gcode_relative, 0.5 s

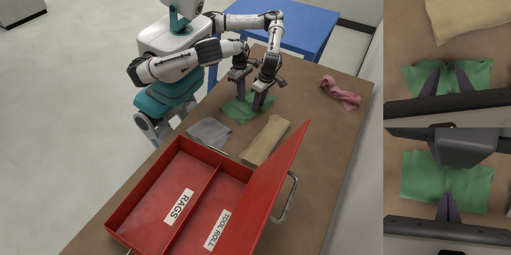R 351 109 23, 24 -4 -97, -15 -99 0, 2. L 445 97 24, 0 -1 -100, -14 -99 1, 42. Base. Camera 704 -803 904, -38 53 -76, 81 59 1

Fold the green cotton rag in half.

T1 G91 G1 X0.0 Y0.0 Z0.0 A0.0 B0.0 C0.0 S0.0
T2 G91 G1 X0.1 Y0.0 Z-10.8 A0.0 B-0.2 C0.0 S35.2
